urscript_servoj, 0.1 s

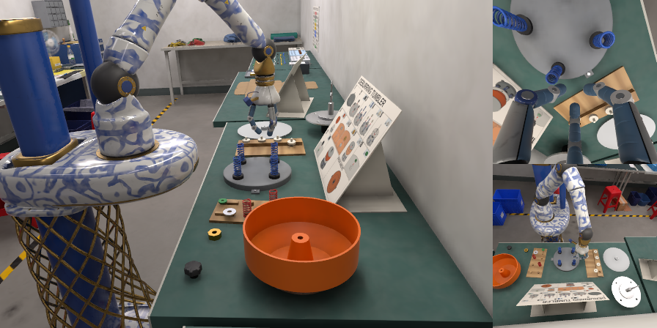R joints -52 35 -18 107 15 41 -90, 416 271 120, 0 -1 -100, -43 91 -1, 32, tips 0 -24 146, 21 12 146, -21 12 147. Torso joints 580. Base. Camera 454 -873 506, -9 91 -40, 100 7 -6
servoj([-0.9048, 0.6124, -0.3170, 1.8712, 0.2681, 0.7071, -1.5746])
rq_move(198)
set_thumb([0.000, -0.024, 0.146])
set_index([0.021, 0.012, 0.146])
set_middle([-0.021, 0.012, 0.147])
set_torso([0.580])
set_base([0.000, 0.000, 0.0000])

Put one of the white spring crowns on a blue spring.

servoj([-0.9733, 0.6812, -0.2995, 1.7753, 0.2724, 0.7217, -1.4681])
set_index([0.020, 0.012, 0.146])
set_middle([-0.020, 0.012, 0.147])
set_base([0.000, 0.000, 0.0001])
